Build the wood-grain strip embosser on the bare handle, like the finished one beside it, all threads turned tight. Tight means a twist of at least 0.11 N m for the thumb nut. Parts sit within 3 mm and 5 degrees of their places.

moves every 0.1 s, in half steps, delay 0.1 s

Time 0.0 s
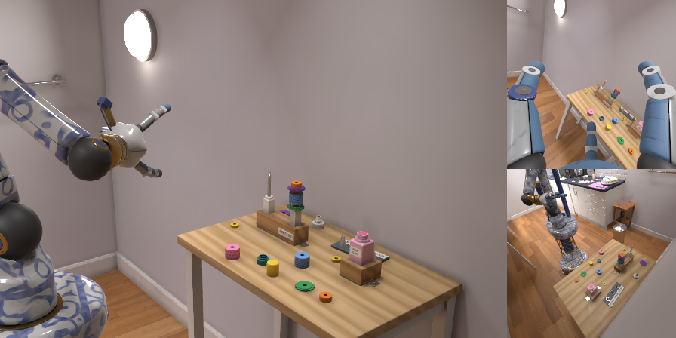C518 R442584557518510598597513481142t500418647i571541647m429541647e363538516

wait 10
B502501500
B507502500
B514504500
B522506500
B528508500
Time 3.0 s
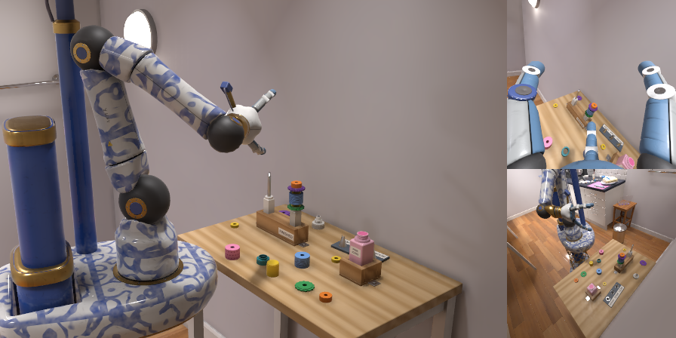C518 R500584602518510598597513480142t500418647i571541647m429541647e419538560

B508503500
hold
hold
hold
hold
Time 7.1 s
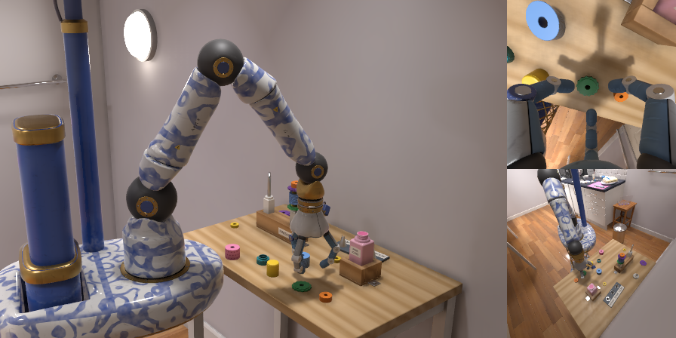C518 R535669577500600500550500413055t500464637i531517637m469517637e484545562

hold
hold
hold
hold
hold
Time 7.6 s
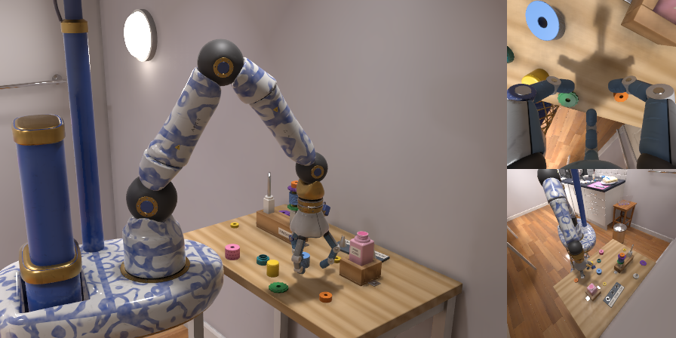C518 R535669577500600500550500413055t500464637i531517637m469517637e484545562

R494500498501496498500
R491502496501490498500
R487504495501482498500
R485504494500476500500
R485504494500470500500
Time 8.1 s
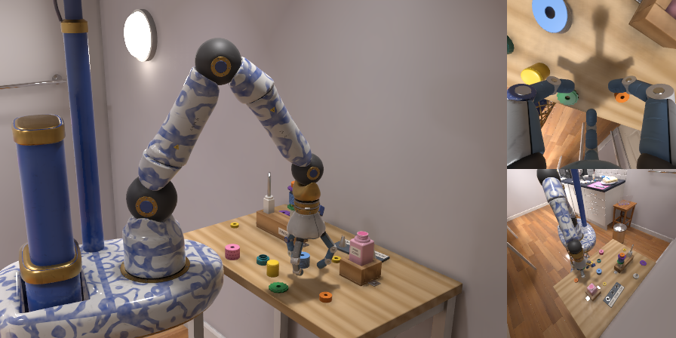C518 R533670576501600500558499418055t500464637i531517637m469517637e482544561

R483504494500466500500
R483504494500466500500
R483504494499468502500e498498484
R483504494499476502500
R483504494499484502500
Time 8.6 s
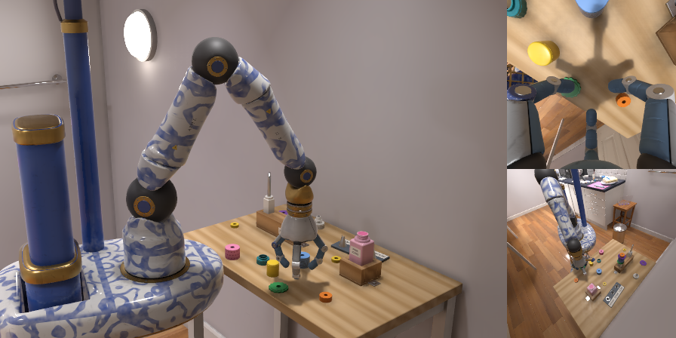C518 R528671574501600500579500439055t500464637i531517637m469517637e481544559

R483504494500492500500
R483504494
R487504495
R491504496
hold
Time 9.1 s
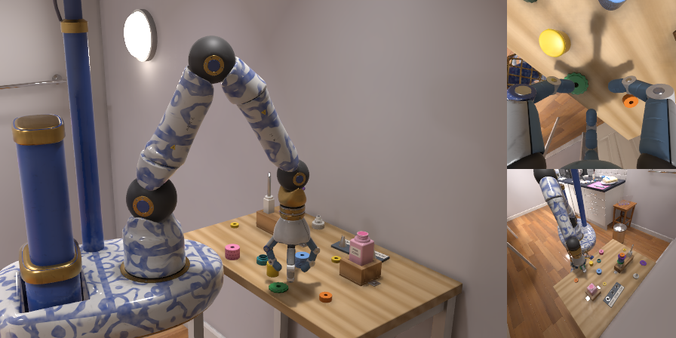C518 R524672573501600500582500443055t500464637i531517637m469517637e479543558

hold
hold
R490498498
R479498498
R473498498499500502500
R475500497
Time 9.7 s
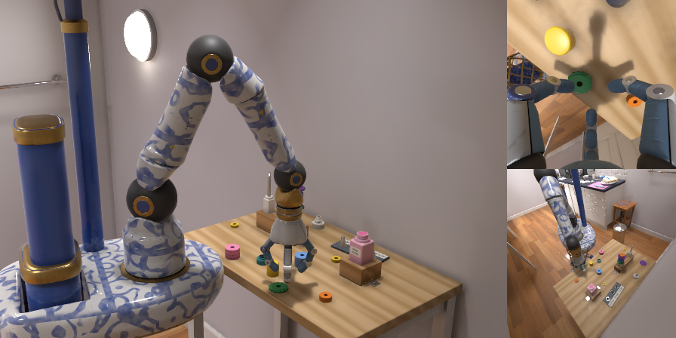C518 R521672572501600500582500443055t500464637i531517637m469517637e478542558

R480500497
R485498499
R489498500
R494500500
hold
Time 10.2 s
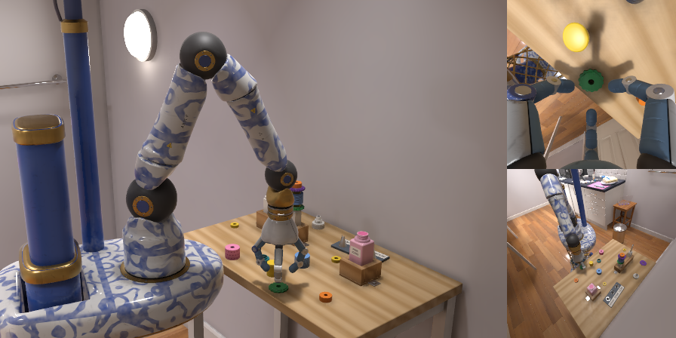C518 R517672572500600500582500443055t500464637i531517637m469517637e475541558

hold
hold
R500514500
R501528503
R501538503
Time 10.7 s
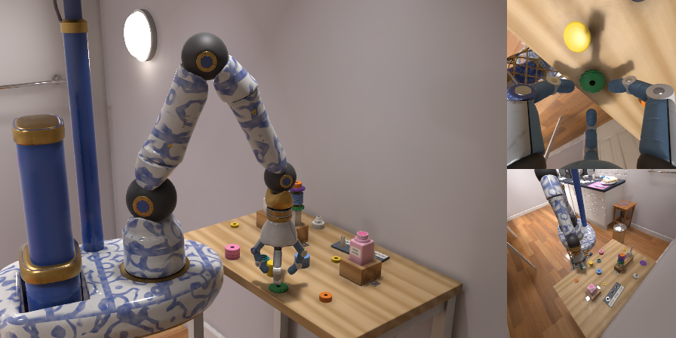C518 R516674572500600500582500443055t500464637i531517637m469517637e476542558

R501540503
R500534500
R500522500
R498512499
R498510499
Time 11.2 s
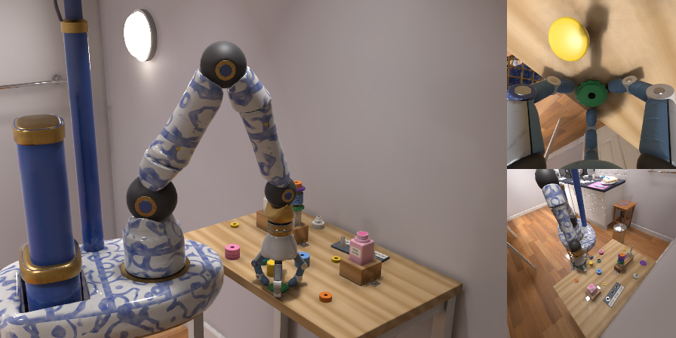C518 R517682572500600500582500443055t500465636i531518636m469518636e485546559

hold
Ri500500501m500500501
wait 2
Rt500506497i495497497m505497497
Rt500505497
R500508500
Ri496498499m504498499
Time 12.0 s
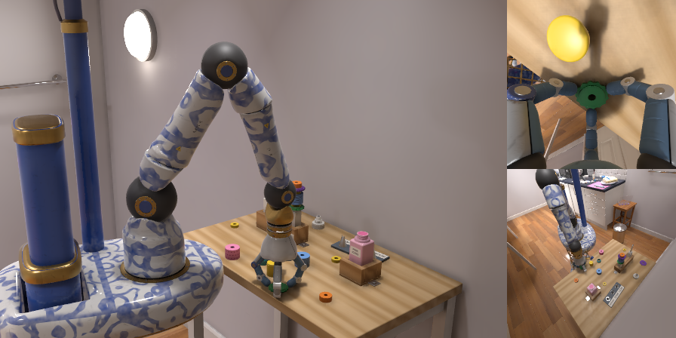C518 R516683572500600500582500443046t500469633i527516633m473516633e486546560

Rt500501500i495497500m505497500
Rt500498502i499500500
Rt500499501i498499499m502499499
Rt500502500i495497497m504498497
Rt500505499i492496496m506497496
Rt500504499
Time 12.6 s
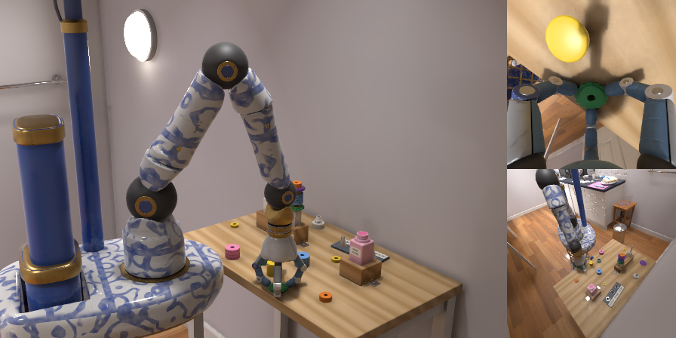C518 R517683572500600500582500443043t500469633i526515632m476514632e486546560

R501498498t500502500i496498499m504498499
R501490498i497498499m502499499
R500482500
R498476499t500503499i495497499m505497499
R500468500t500505497i494497499m505496499
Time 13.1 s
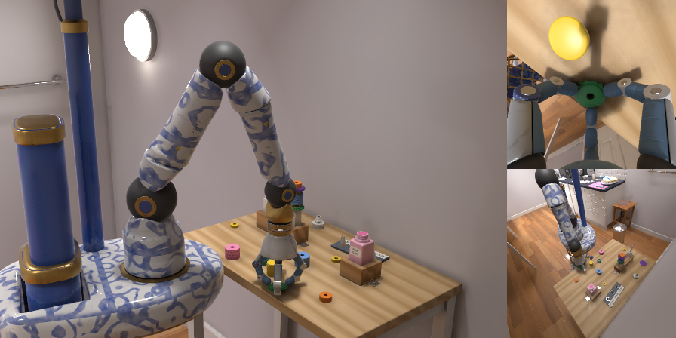C518 R517682572500600500582500443040t500470633i524513632m477513631e484545559

R500458500t500506496i494496498m506496498
R500446504t500507496i493496497m507495497
R501432509500502500500i492495496
R502418516501504498500
R501410526501506498500
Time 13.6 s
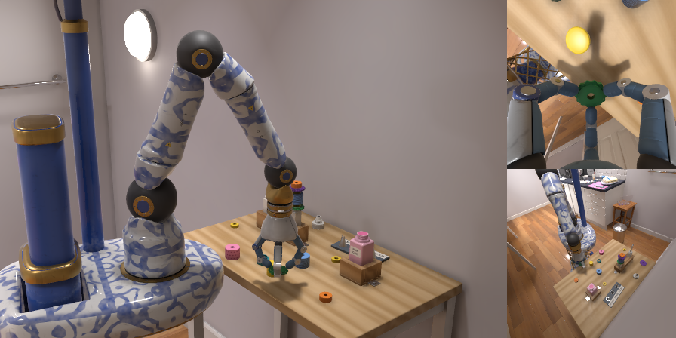C518 R517669573500600500582500443040t500471632i524513633m477513633e471540559

R501406541503508493500
R503410555506510485500
R500418566510510480500
R502426578515510478500
R503438587517510479500
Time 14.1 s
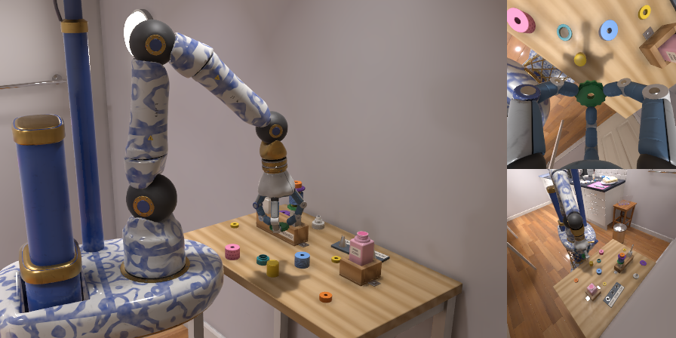C518 R517645585511599504577494437040t500471632i524513633m477513633e446535565

R505448594517510483500
R505458598516508493500e490502509
R505466603512508502500
R508472608503508514500m507494496
R508478612495508524500
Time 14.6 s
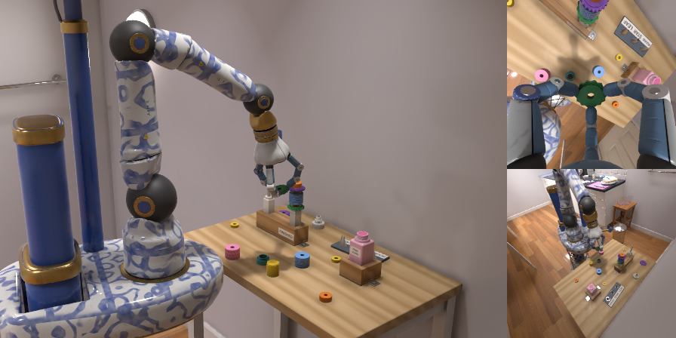C518 R518631611523596514570494429040t500471632i524513633m477513633e439536568

R510484609490508526500
R508488606486506525500
R506494590486506518500
R505500571489504511500
R502500550495502507500
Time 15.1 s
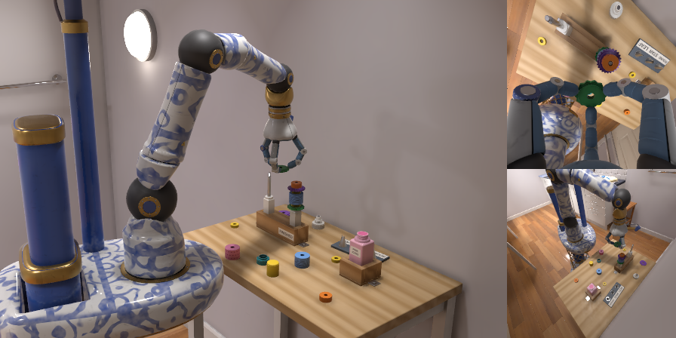C518 R520627638503600502566500425040t500470632i524513633m477513633e475542571

R500500532
R500498517
R500498511
R502500507
hold
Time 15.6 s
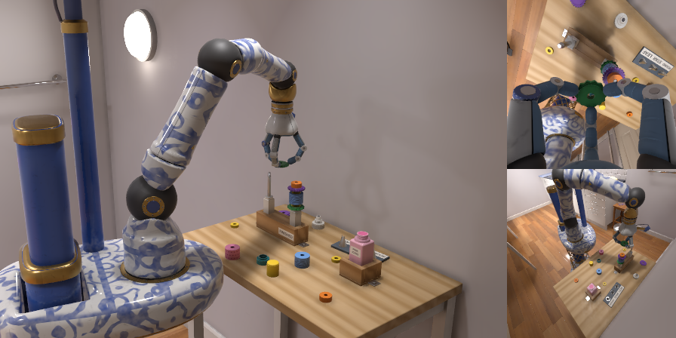C518 R520627647500600500565500424040t500470632i524513633m477513633e483546577

hold
hold
R496498509501496498500
R492496521500492500500
R484494535500486500500t500505498i493494496m507493496
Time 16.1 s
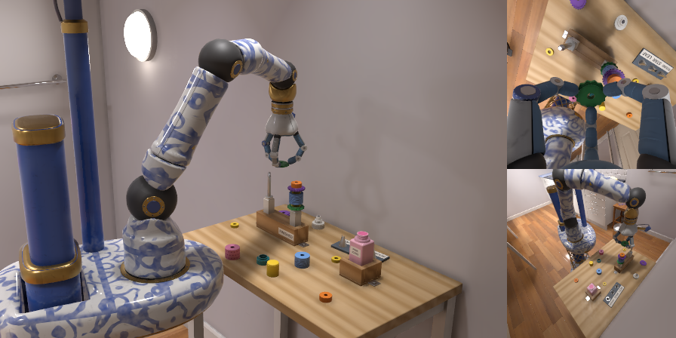C518 R520627648500600500566500425040t500470632i524513633m477513633e483546577

R482492547500482500500
R479490550500480500500
R481490550500478500500
R483494543501482498500
R488496532500488500500
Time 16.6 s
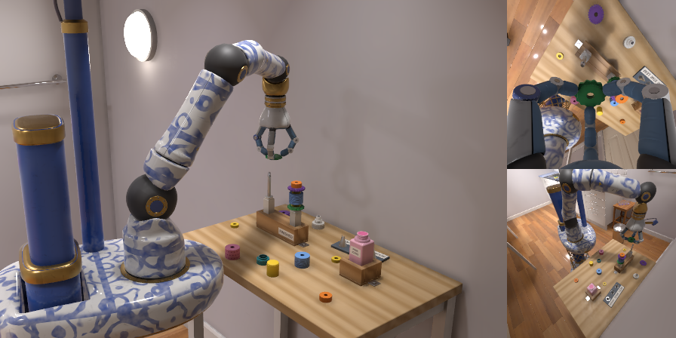C518 R515625659500600500577500437040t500470633i524512633m476511633e486550585

R490496520500492500500
R495496513502494501500
R497498507
R498498506500498500500
hold
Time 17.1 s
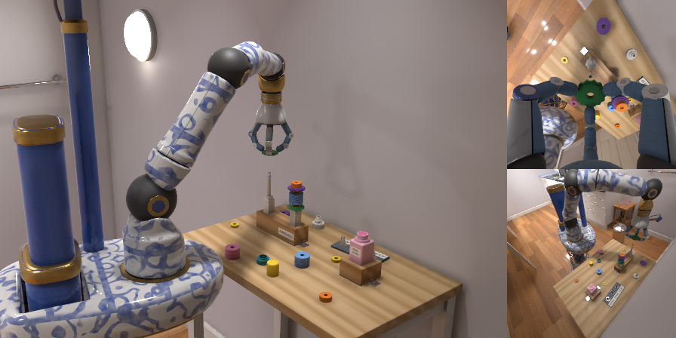C518 R513624665500600500582500443040t500470633i524512633m476511633e487552588

hold
hold
R500512500t500507497i493494496m508496496e508504497
R498526499
R501540498
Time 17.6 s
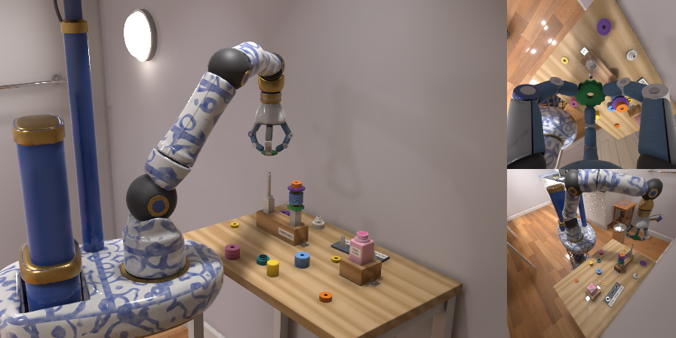C518 R513625666500600500582500443040t500470633i524512633m476511633e487553589

R501548498
R501546498
R500538500
R500526500
R500518500
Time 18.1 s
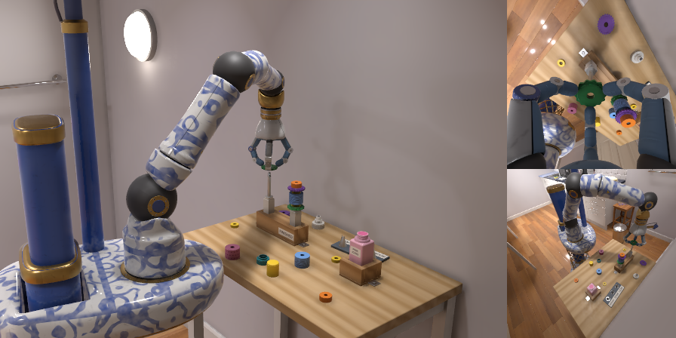C518 R513636665500600500582500443040t500470633i525512633m476511633e490555590

R501512498
R500506500
R500502500
hold
hold
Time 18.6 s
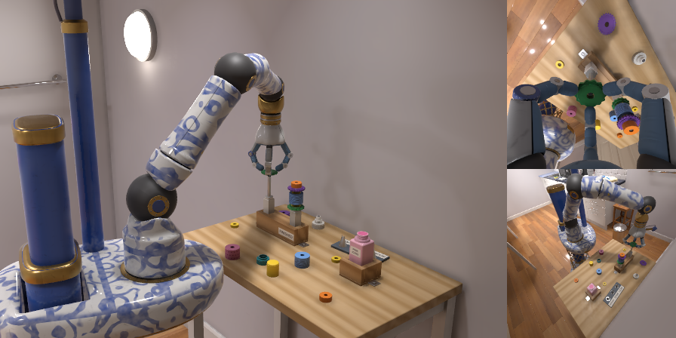C518 R513639665500600500582500443040t500470633i525512633m476511633e490555590

R500514500
R500530500
R500542500
R498550499e517516506
R498552499e519518507
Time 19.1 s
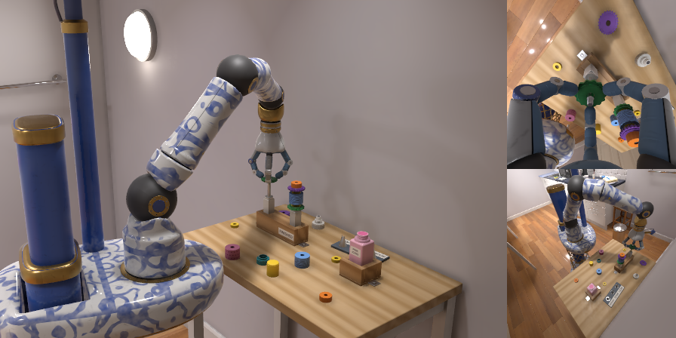C518 R513646665500600500582500443040t500470633i525512633m476511633e491556591

R500546500
R500536500
R500524500
R501514498
R500508500
